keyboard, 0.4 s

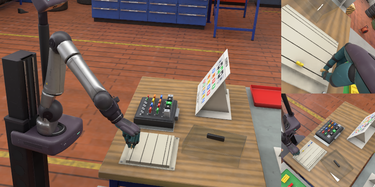R -10 871 1385, 3 100 -1, 98 -3 -20, 0, tips 15 39 124, 17 55 125, 7 44 67, -9 40 59, -21 40 54. Base. Camera 935, 1 41 91, 100 -3 0

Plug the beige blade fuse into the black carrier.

> d14 r6 w92 e1 middle 1 0 -2 ring -1 1 -1 little 0 1 -1
